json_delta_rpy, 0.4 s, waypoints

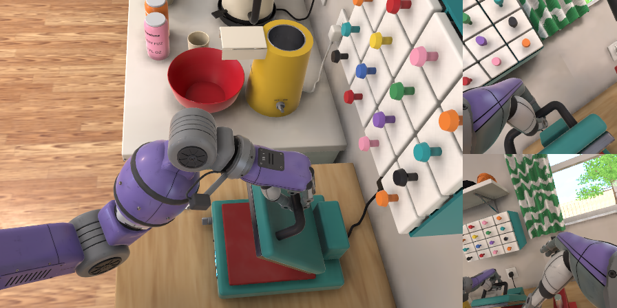R 437 35 377, 41 74 -53, 90 -27 33, 96, tips 15 -12 123, 21 106 124, 4 106 125, -13 107 122. L 620 298 230, 42 -12 -90, -89 12 -43, 0, tips 16 -38 124, 18 -47 123, 6 -45 63, -10 -42 56. Camera 432 19 838, 12 53 -84, 99 -10 8

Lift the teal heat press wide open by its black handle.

{"right": {"position": {"x": -0.4, "y": -0.6, "z": -0.1}}, "left": {"position": {"x": 47.0, "y": 0.2, "z": 25.4}, "rotation": {"roll": 0.0, "pitch": 2.5, "yaw": 0.0}, "thumb": {"thumb_x": 4.2, "thumb_y": -35.2, "thumb_z": -18.2}, "index": {"index_x": 6.0, "index_y": 27.5, "index_z": -17.9}, "middle": {"middle_x": 0.0, "middle_y": -0.2, "middle_z": -0.3}, "ring": {"ring_x": 0.0, "ring_y": 0.0, "ring_z": -0.2}}}
